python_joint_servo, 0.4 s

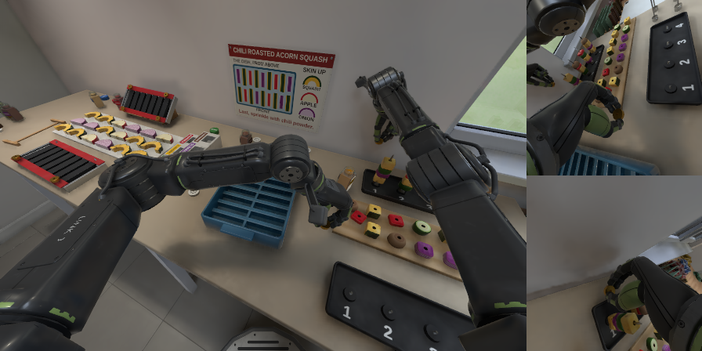R joints 85 21 -51 30 18 -93 71, 678 -415 140, -1 -1 -100, 29 -96 0, 11, tips 15 35 124, 23 60 125, 6 61 125, -10 43 56, -22 41 51. L joints 80 8 -78 103 75 -66 13, 359 -152 110, -1 0 -100, -15 99 0, 18, tips 15 -29 124, 24 -63 126, 7 -62 125, -10 -43 56, -22 -42 50. Torso joints 419. Base. Head 0 44. Camera 107 -2 512, 72 0 -70, 0 -100 0
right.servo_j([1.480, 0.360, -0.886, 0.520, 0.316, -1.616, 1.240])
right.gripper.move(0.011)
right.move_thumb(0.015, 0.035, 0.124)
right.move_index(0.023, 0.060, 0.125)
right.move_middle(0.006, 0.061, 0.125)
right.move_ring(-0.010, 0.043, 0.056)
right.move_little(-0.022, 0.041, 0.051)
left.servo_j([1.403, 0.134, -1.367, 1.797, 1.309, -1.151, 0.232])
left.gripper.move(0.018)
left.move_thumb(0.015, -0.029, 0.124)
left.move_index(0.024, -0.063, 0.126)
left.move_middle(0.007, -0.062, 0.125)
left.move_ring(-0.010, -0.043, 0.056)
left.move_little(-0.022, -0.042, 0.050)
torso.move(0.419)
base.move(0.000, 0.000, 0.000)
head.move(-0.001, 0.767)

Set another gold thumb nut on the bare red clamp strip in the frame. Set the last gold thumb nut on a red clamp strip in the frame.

right.servo_j([1.483, 0.352, -0.889, 0.514, 0.313, -1.618, 1.243])
right.gripper.move(0.000)
right.move_thumb(0.016, 0.040, 0.122)
right.move_index(0.023, 0.058, 0.125)
right.move_middle(0.006, 0.059, 0.123)
right.move_little(-0.021, 0.040, 0.052)
left.servo_j([1.400, 0.145, -1.364, 1.803, 1.312, -1.149, 0.227])
left.gripper.move(0.004)
left.move_thumb(0.016, -0.043, 0.121)
left.move_index(0.022, -0.055, 0.123)
left.move_middle(0.006, -0.057, 0.123)
left.move_ring(-0.010, -0.044, 0.056)
base.move(0.005, 0.019, 0.000)
